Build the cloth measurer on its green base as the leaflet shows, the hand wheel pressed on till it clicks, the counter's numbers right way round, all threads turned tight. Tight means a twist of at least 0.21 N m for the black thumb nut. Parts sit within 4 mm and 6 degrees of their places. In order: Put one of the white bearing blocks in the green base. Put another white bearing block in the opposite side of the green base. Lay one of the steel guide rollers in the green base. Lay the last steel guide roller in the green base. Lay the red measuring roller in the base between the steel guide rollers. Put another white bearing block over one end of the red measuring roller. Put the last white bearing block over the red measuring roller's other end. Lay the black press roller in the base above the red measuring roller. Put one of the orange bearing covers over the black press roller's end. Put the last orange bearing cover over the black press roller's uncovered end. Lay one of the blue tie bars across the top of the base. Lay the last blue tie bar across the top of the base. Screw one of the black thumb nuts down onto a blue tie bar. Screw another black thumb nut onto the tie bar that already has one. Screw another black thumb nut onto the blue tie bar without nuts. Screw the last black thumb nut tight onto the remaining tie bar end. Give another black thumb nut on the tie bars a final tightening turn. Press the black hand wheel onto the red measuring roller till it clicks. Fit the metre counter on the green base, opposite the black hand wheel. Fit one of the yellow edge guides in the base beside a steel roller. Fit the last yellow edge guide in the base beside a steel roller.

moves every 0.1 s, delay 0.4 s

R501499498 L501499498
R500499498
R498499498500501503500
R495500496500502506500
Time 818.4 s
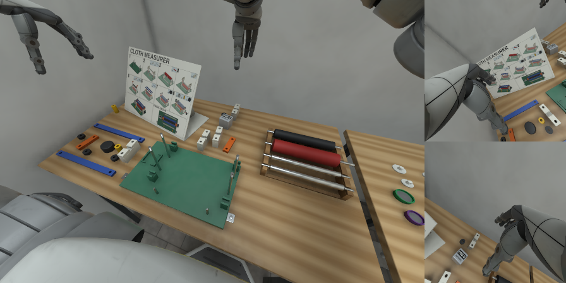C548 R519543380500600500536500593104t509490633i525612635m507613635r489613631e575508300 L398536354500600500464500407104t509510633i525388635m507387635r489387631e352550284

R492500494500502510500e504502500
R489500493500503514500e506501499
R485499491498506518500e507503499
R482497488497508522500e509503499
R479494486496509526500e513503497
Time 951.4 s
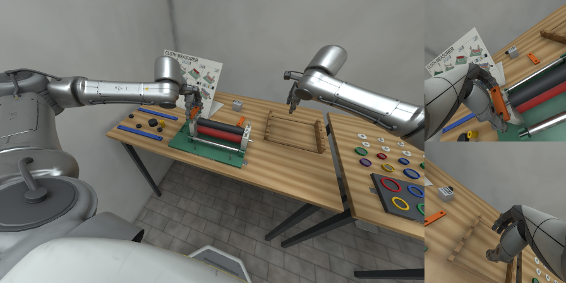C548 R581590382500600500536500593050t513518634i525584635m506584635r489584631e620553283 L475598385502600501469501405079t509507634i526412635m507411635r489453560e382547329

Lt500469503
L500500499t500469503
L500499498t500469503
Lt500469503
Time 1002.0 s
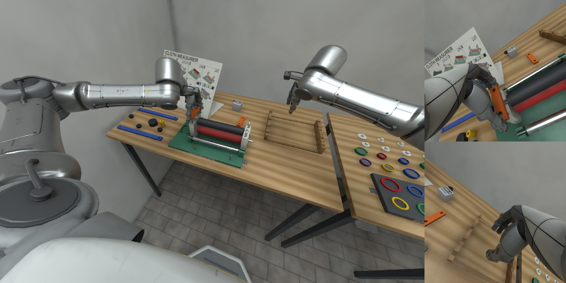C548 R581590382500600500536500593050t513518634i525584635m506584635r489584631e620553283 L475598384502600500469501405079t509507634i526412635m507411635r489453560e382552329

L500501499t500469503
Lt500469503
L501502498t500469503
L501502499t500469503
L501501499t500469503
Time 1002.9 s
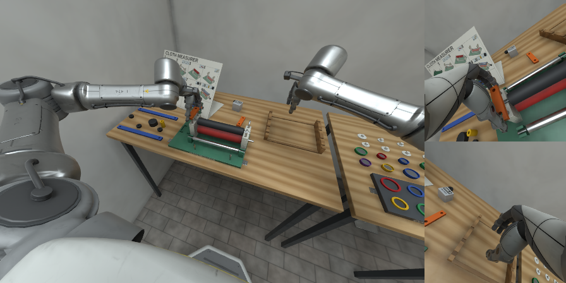C548 R581590382500600500536500593050t513518634i525584635m506584635r489584631e620553283 L475599384502600500469501405079t509507634i526412635m507411635r489453560e382552329

L499499500t500469503
L500498499t500469503
L501498500t500469503
L501499500t500469503
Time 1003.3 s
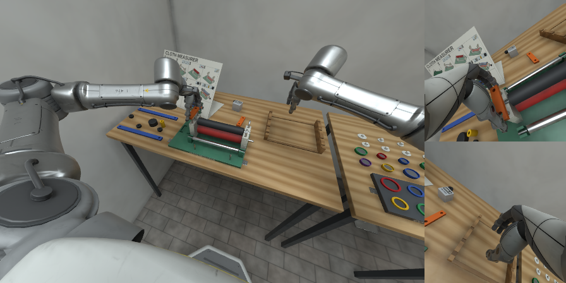C548 R581590382500600500536500593050t513518634i525584635m506584635r489584631e620553283 L475598385502600500469501405079t509507634i526412635m507411635r489453560e382551328

L500501499t500469503
L500502498t500469503
L500502498t500469503
Lt500469503
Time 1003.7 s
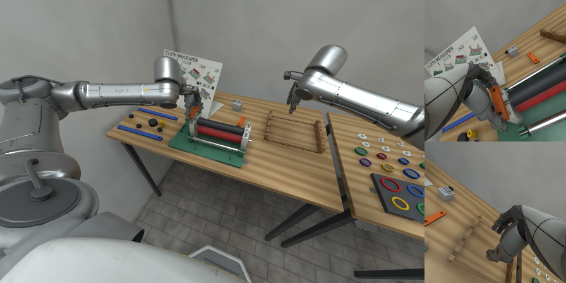C548 R581590382500600500536500593050t513518634i525584635m506584635r489584631e620553283 L475598385502600500469500405079t509507634i526412635m507411635r489453560e382551328

Lt500469503
L501500499t500469503
Lt500469503
L501500499t500469503
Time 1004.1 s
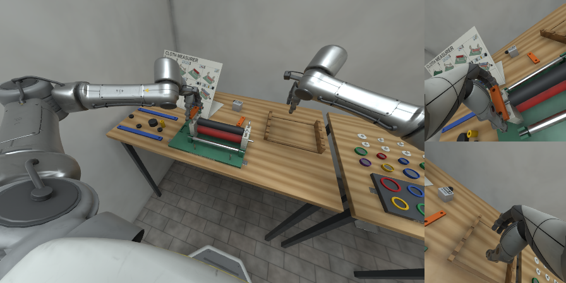C548 R581590382500600500536500593050t513518634i525584635m506584635r489584631e620553283 L475599385502600500469501405079t509507634i526412635m507411635r489453560e381552328

L501499500t500469503
L502499500t500469503
L502499500t500469503
L502498499t500469503
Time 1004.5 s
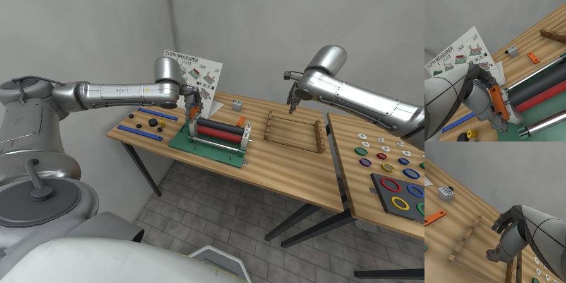C548 R581590382500600500536500593050t513518634i525584635m506584635r489584631e620553283 L475599385502600500469501405079t509507634i526412635m507411635r489453560e382552329

L502499499t500469503
L501500499t500469503
L500501498t500469503
Lt500469503
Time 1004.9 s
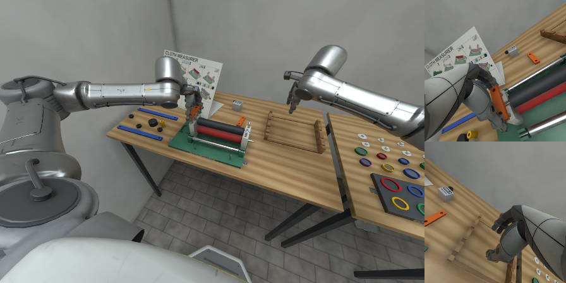C548 R581590382500600500536500593050t513518634i525584635m506584635r489584631e620553283 L476598386502600500469500405079t509507634i526412635m507411635r489453560e382552329

L500501499t500469503
L499501499t500469503
L500500498t500469503
L502500498t500469503
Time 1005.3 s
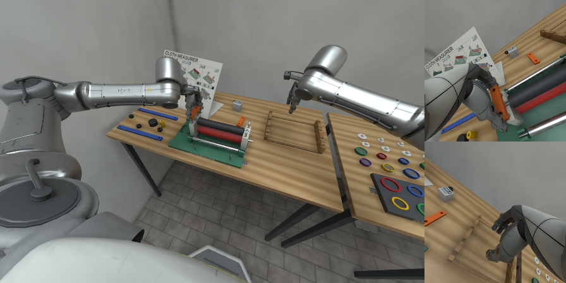C548 R581590382500600500536500593050t513518634i525584635m506584635r489584631e620553283 L476599386502600500469501405079t509507634i526412635m507411635r489453560e382552329

L501500499t500469503
L501499499t500469503
L502499498t500469503
L502499498t500469503
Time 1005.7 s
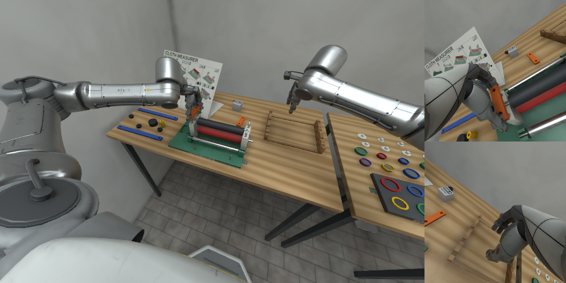C548 R581590382500600500536500593050t513518634i525584635m506584635r489584631e620553283 L476599386502600500469501405079t509507634i526412635m507411635r489453560e382552329

L502497497t500469503
L502498497t500469503
L502500498t500469503
L501502499t500469503
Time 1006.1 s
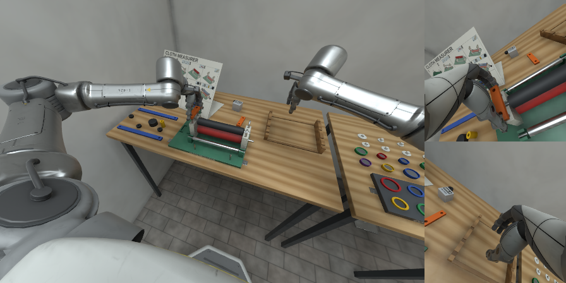C548 R581590382500600500536500593050t513518634i525584635m506584635r489584631e620553283 L476598385502600500469501405079t509507634i526412635m507411635r489453560e383552329

L500502499t500469503
L500502499t500469503
Lt500469503
L499501499t500469503i499515499
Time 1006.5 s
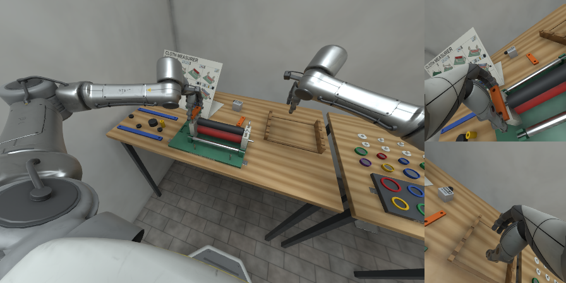C548 R581590382500600500536500593050t513518634i525584635m506584635r489584631e620553283 L477599385502600500469501405079t509507634i526412635m507411635r489453560e383552330

L499500498t500469503
Lt500469503
L500499497t500469502m499516496
L500499496t500469502
Lt500469502
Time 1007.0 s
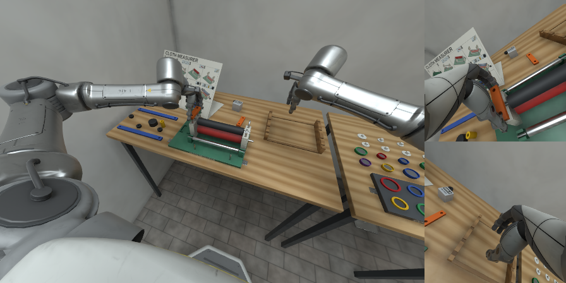C548 R581590382500600500536500593050t513518634i525584635m506584635r489584631e620553283 L477599385502600500469501405079t509507634i526412636m507411635r489453560e383552330

L500498497t500470502
L500499497t500470502
L500500498t500470502
L500501498t500470502
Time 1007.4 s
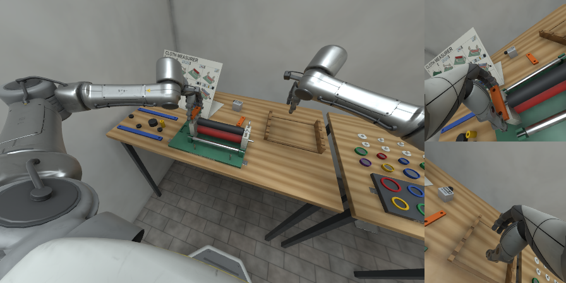C548 R581590382500600500536500593050t513518634i525584635m506584635r489584631e620553283 L476598384502600500469501405079t509506634i526412636m507411635r489453560e383552329

Lt500470503
L501502499t500470503
Lt500470503
L500501499t500469503m500515497
L499499498t500468503
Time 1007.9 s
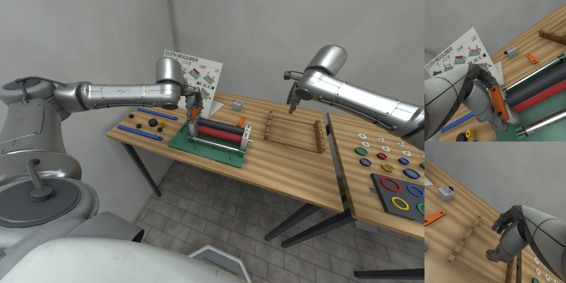C548 R581590382500600500536500593050t513518634i525584635m506584635r489584631e620553283 L476599384502600500469501405079t509506634i526412636m507411635r489453560e382552329

L500500498t500468503
L500500498t500469503
L499498498t500469503i498515498
L499499498t500469503
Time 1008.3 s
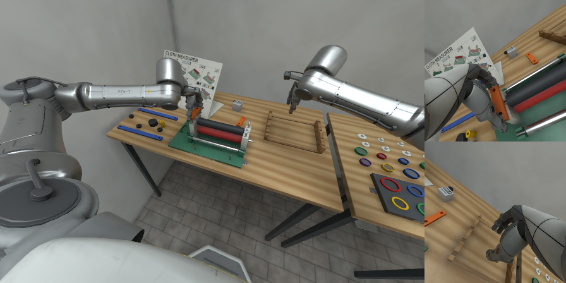C548 R581590382500600500536500593050t513518634i525584635m506584635r489584631e620553283 L476599384502600500469501405079t509507634i526412636m507411635r489453560e382552329

L499499498t500469503
L499498498t500469503
L499499498t500469503
L500500498t500469503
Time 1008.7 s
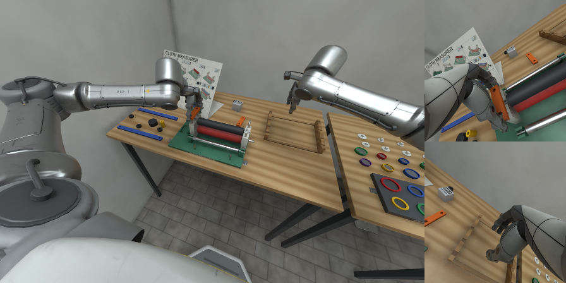C548 R581590382500600500536500593050t513518634i525584635m506584635r489584631e620553283 L476598384502600500469501405079t509507634i526412636m507411635r489453560e382552329

L501501499t500469503
L501502499t500469503
Lt500469503
L501502499t500469503
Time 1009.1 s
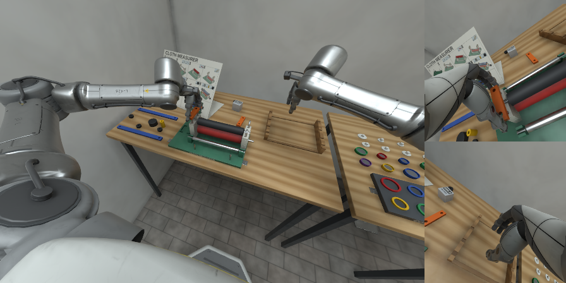C548 R581590382500600500536500593050t513518634i525584635m506584635r489584631e620553283 L475598384502600500469501405079t509507634i526412636m507411635r489453560e382552328

L501501500t500469503
L500500500t500468503
L499500499t500468503
L499499499t500468503
L499498500t500469503
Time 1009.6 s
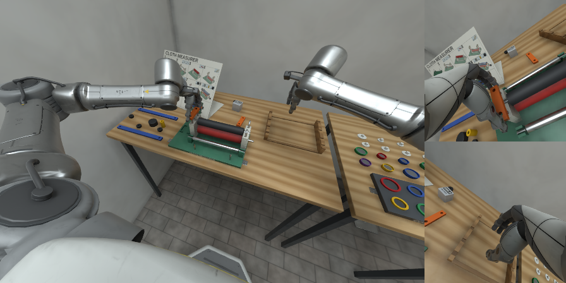C548 R581590382500600500536500593050t513518634i525584635m506584635r489584631e620553283 L476599384502600500469501405079t509507634i526412636m507411635r489453560e382552329

L499499500t500469503
L499498499t501469503
L499498499t501469503
L500500499t501469503
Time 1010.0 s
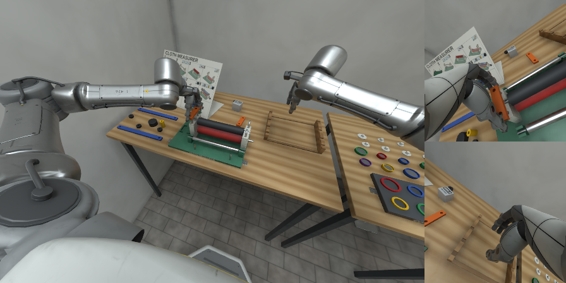C548 R581590382500600500536500593050t513518634i525584635m506584635r489584631e620553283 L475598384502600500469501405079t509507634i526412636m507411635r489453560e381552328

L500501498t501469503
L501502498t501468503
Lt501469503
Lt501468503
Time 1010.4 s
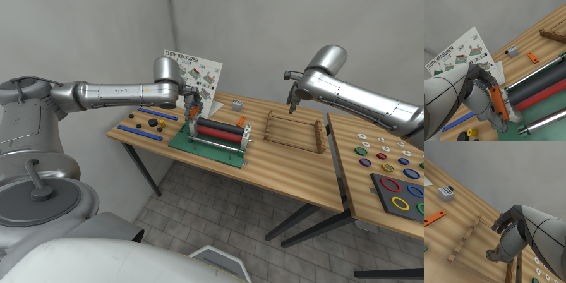C548 R581590382500600500536500593050t513518634i525584635m506584635r489584631e620553283 L474598384502600500469500405079t509507634i526412636m507411635r489453560e381552328

Lt501469503
Lt501469503
Lt501468503
Lt501468503
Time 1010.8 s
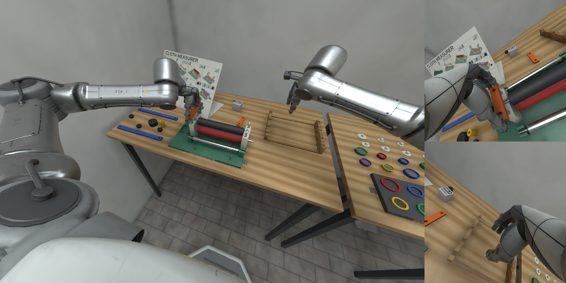C548 R581590382500600500536500593050t513518634i525584635m506584635r489584631e620553283 L475599384502600500469501405079t509507634i526412636m507411635r489453560e381552328

L501499499t501468503
L501495498t501469503
L501491498t501469503
L500489498t501469503
L500491498t501469503
Lt501469503
Lt501469503
Lt501469503
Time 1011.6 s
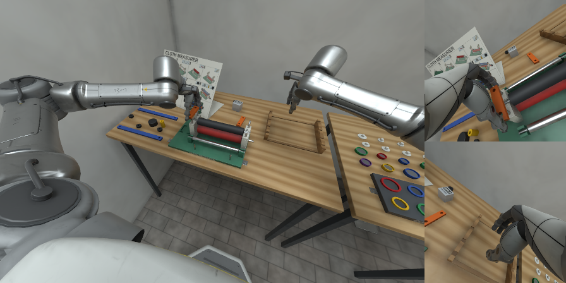C548 R581590382500600500536500593050t513518634i525584635m506584635r489584631e620553283 L475596384502600500469500405079t509507634i526412636m507411635r489453560e381550328

Lt501469503
L501500500t501469503
L502501501500499499500t501469503
L503502502499499498500t501469503
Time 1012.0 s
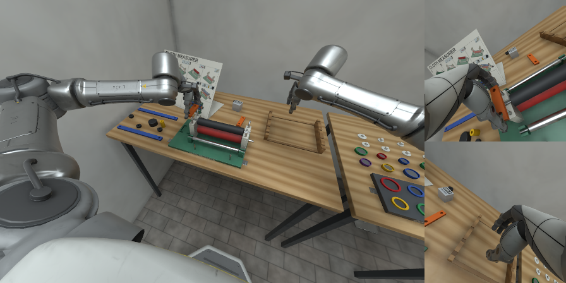C548 R581590382500600500536500593050t513518634i525584635m506584635r489584631e620553283 L475595384502600500469500405079t509507634i526412636m507411635r489453560e381550328

L503502503t501469503
L503502503499500499500t501469503
L503503502t501469503
L502503501500499499500t501469503
L501504499t501469503
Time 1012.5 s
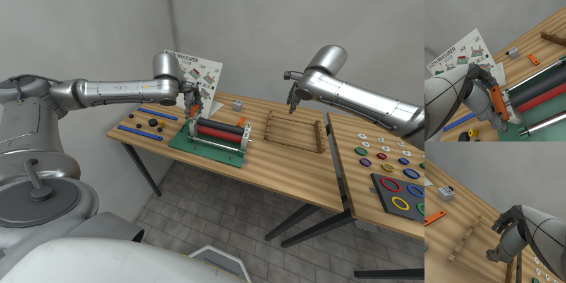C548 R581590382500600500536500593050t513518634i525584635m506584635r489584631e620553283 L475596385504600499469500405079t509507634i526412636m507411635r489453560e382551329

L500504498t501468503
L500505498t501468503
L501506498t501469503
L501506498t501469503
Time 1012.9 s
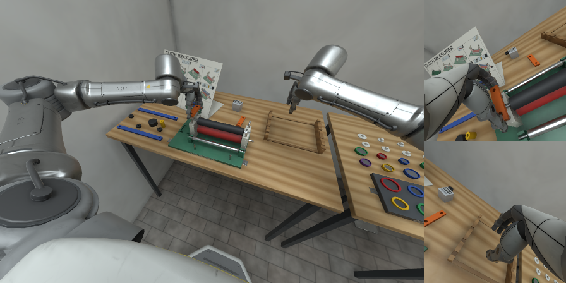C548 R581590382500600500536500593050t513518634i525584635m506584635r489584631e620553283 L476598387505600498470500405079t509507634i526412636m507411635r489453560e382553329

L501505498t501469503
L501505498t501469503
L501505498t501469503
L501505498t501469503
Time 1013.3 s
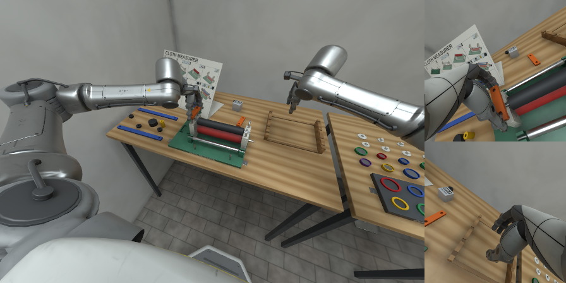C548 R581590382500600500536500593050t513518634i525584635m506584635r489584631e620553283 L476600387505600498470500405079t509507634i526412636m507411635r489453560e382554329

L500505498t501469503
L500507498t501469503
L501509499t501469503
L501499499t501469503
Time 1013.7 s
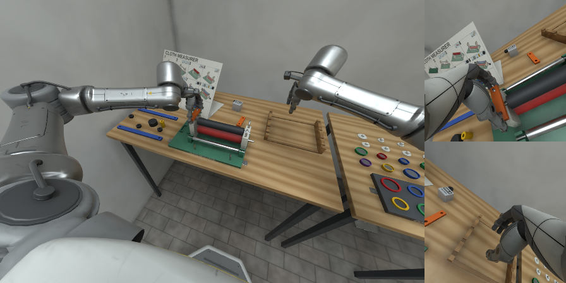C548 R581590382500600500536500593050t513518634i525584635m506584635r489584631e620553283 L476603387505600498470500405079t509507634i526412636m507411635r489453560e383555329

Lt501467503i499514498m499514498
L501500499500500500500t501468502
L500499498t501468502
Lt501469503m500515497
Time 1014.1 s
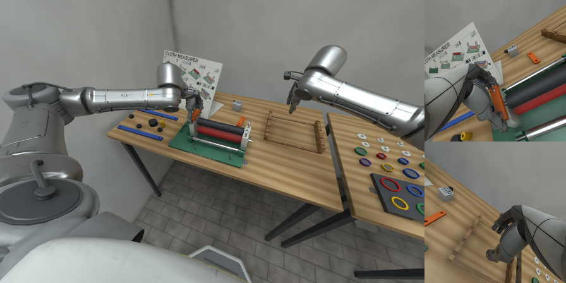C548 R581590382500600500536500593050t513518634i525584635m506584635r489584631e620554284 L476603387505600499470500405079t509507634i526412635m507411634r489453560e383556330

Lt500470502i498516498
Lt500470502
L500500498500500501500t500470502
Lt500470502
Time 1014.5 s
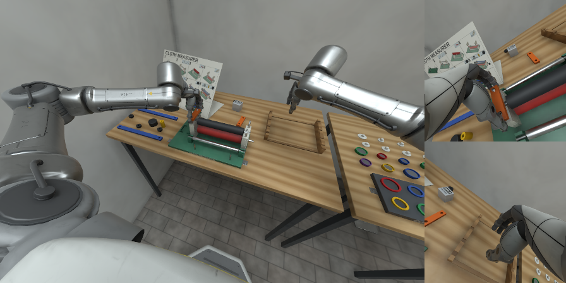C548 R581590382500600500536500593050t513518634i525584635m506584635r489584631e620553283 L476603387505600498470500405079t509505634i526411635m507410635r489453560e383555329

L501500498t500470502
Lt500470502
L501500498t500470502
L501501498t500470502m499516496
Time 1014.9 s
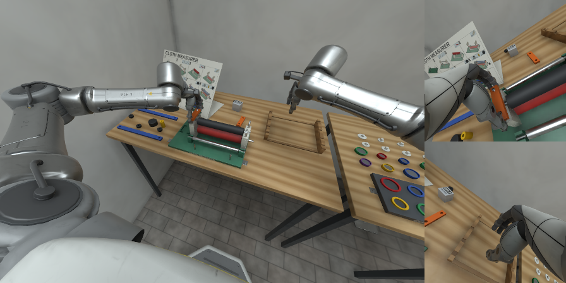C548 R581590382500600500536500593050t513518634i525584635m506584635r489584631e620553283 L476603387504600498470499405079t509505634i526411635m507410635r489453560e383555329

Lt500470502
L501501499t500470502
Lt500470502
L500503499t500470502i499516498m500516497
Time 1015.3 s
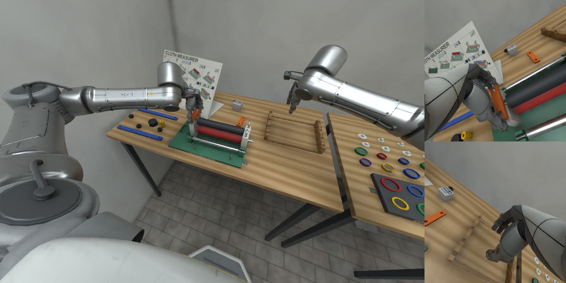C548 R581590382500600500536500593050t513518634i525584635m506584635r489584631e620553283 L476603386504600498470499405079t509505634i526411635m507410635r489453560e383556329

L500505499t500470502
L500507498t500469502
L500509498t500469503
L500509498t500470503
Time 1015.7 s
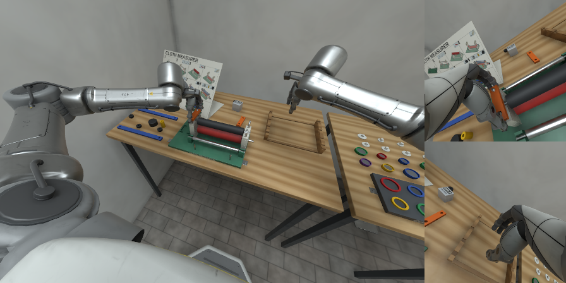C548 R581590382500600500536500593050t513518634i525584635m506584635r489584631e620553283 L476603387504600498470499405079t509506634i525411635m507410635r489453560e383556329

L501509498t499470502
L501504498t500470502
L501503498t500469502
Lt499470502
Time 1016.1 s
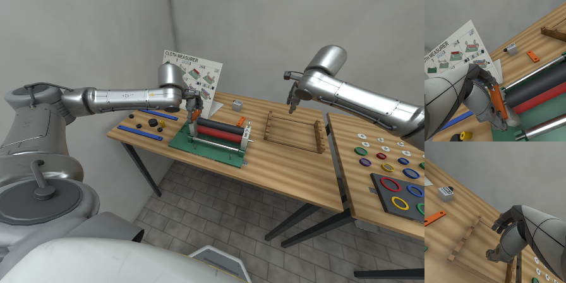C548 R581590382500600500536500593050t513518634i525584635m506584635r489584631e620553283 L476606387504600497470499405079t509505634i526411635m507410635r489453560e383557329

Lt499470502
Lt499470502
Lt499470502
Lt499481502i499511499m500511498
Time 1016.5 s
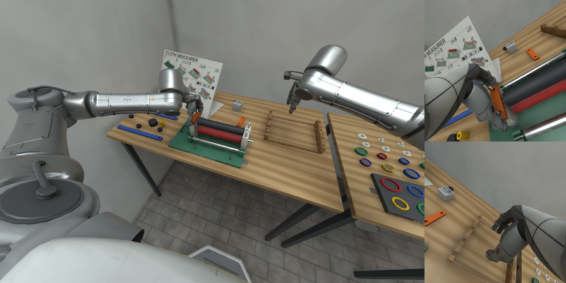C548 R581590382500600500536500593050t513518634i525584635m506584635r489584631e620553283 L476608387504600498470499405079t509505634i526411635m507410635r489453560e383558329

Lt500496501i500502500m500503500
Lt500501500i500499500m500499500
hold
Li500499500m500499500
Lt500499500
Lt500501500i500497500m500497500
Li500489500m500489500r500502504
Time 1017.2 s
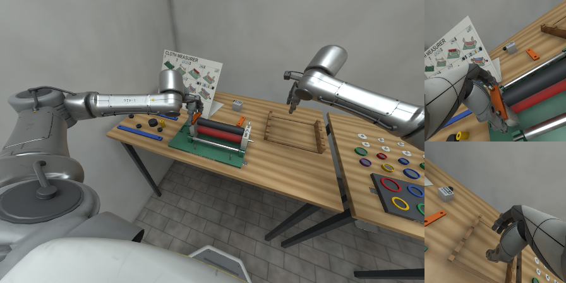C548 R581590382500600500536500593050t513518634i525584635m506584635r489584631e620553283 L476608386504600498470500405083t509508633i526409635m507408635r489453560e383559329

Lt500501500i500484500m500484500r500503507
Li500485500m500485500r500503507
Lr500501506
Lr500500504
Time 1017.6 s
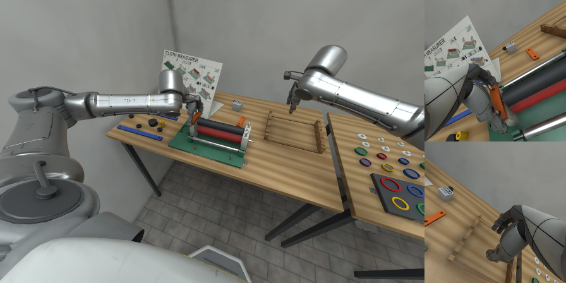C548 R581590382500600500536500593050t513518634i525584635m506584635r489584631e620553283 L476608386504600498470499405089t509509633i526404636m507404635r489454561e383559329

L500494499m499500500
L500481499
L502467499501502500500t501496501m500502500r500500501
L505460499501507500500t501493501i499504500m500505500
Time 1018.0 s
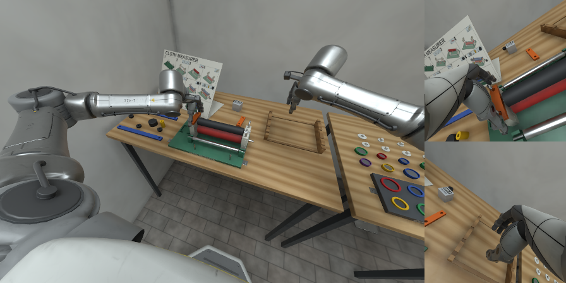C548 R581590382500600500536500593050t513518634i525584635m506584635r489584631e620553283 L476608386504600498470499405104t509510633i526389635m507389635r489456570e383559329

L508460500500512500500t502490500i499507500m500508500
L514470503500516500500t502490500i500509500m500510500
L520481505501517500500t502491500i500509500m500511500
L524490506501517500500t501491500i500510500m500511500
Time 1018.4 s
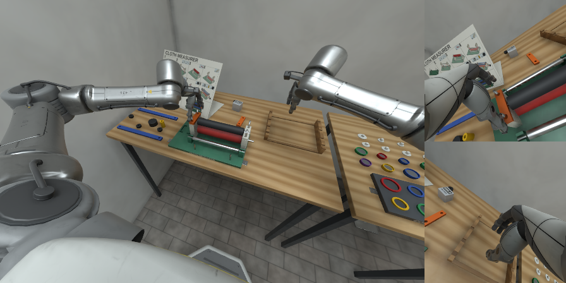C548 R581590382500600500536500593050t513518634i525584635m506584635r489584631e620553283 L477596387504600499466500406098t509506634i526391636m507391635r489456571e383553329

L527495507500518500500t502490500i500510500m500511500
L529497507500518500500t502490500i500510500m500511500e523501516
L530498507501518500500t502490500i500510500m500511500
L530499507502518500500t502490500i500510500m500505500
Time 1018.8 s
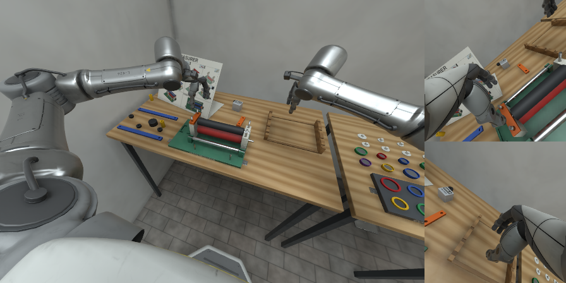C548 R581590382500600500536500593050t513518634i525584635m506584635r489584631e620553283 L485587389503600498443501418073t511493634i525404636m507405635r489456571e387549333

L529499507501517500500t500498500i500505500m500505500
L529499508501517500500t500498500i500505500
L530499508501518500500m500501500
L530499507501518500500t501490499i500507499m500504499r500500498
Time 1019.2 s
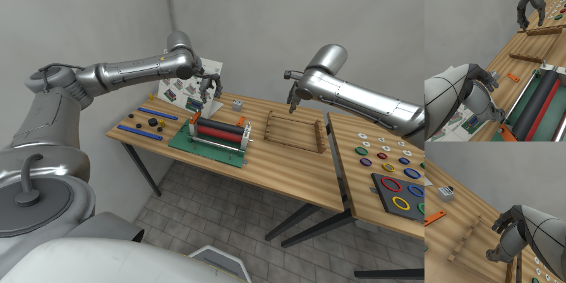C548 R581590382500600500536500593050t513518634i525584635m506584635r489584631e620553283 L498587393502600498423500437047t513481634i525417636m507418635r489456571e398549339

L529498507501517499500t500499500i500500499m500501500r500501500
L529500507501517499500t500500501i500499500
L527502507501518500500t500503500r500500501
L524507506501518501500
